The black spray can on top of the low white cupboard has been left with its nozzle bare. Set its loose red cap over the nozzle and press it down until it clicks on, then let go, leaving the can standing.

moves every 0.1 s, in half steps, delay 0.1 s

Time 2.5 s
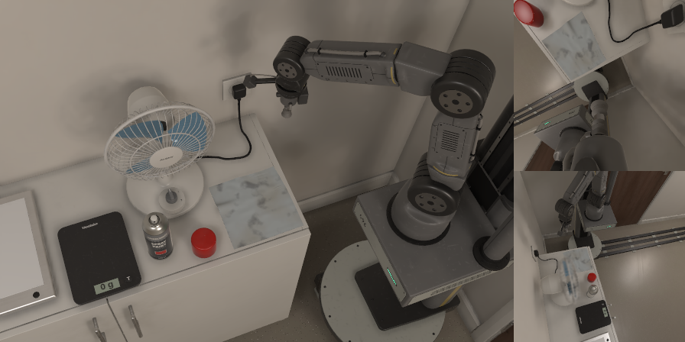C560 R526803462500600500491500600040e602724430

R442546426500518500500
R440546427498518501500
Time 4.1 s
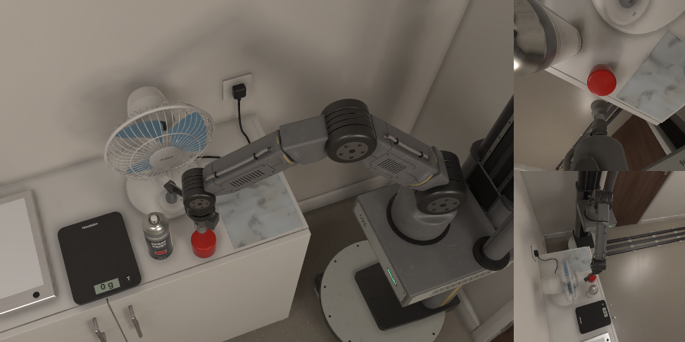C560 R480846410500600500541500591040e554750419

hold
hold
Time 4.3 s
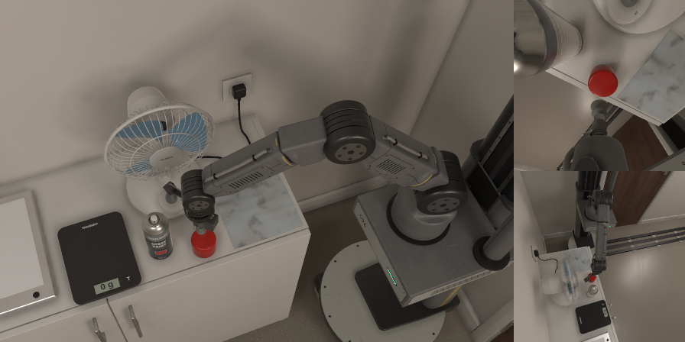C560 R480846410500600500541500591040e553750419

R502532506500500500460e490510510
R505562512
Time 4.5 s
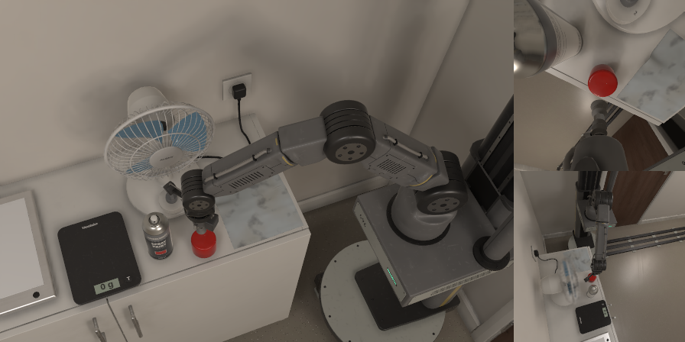C560 R480848410500600500541500591040e552751420

R505566512
R504556505
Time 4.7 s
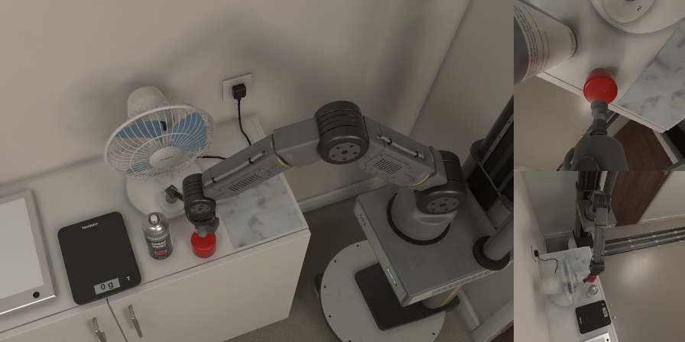C560 R481856412501600500542500591000e550754421

R501542502
R498528501
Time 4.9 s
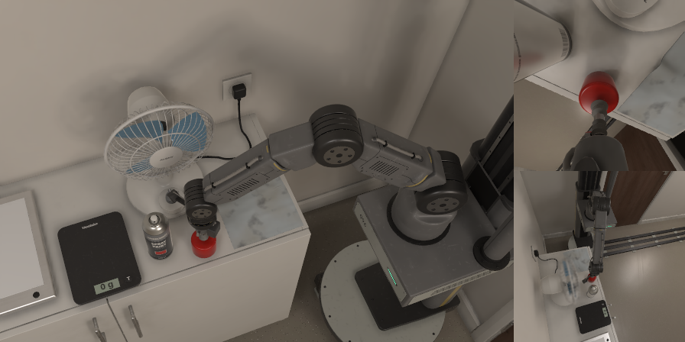C560 R481861412501600500541500591000e548757421

R500514500
hold
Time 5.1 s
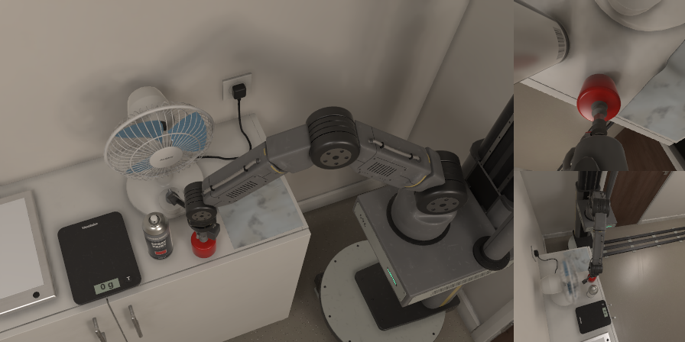C560 R481862412500600500541500591000e548758421

R500504500
hold
R500500500
R500478500
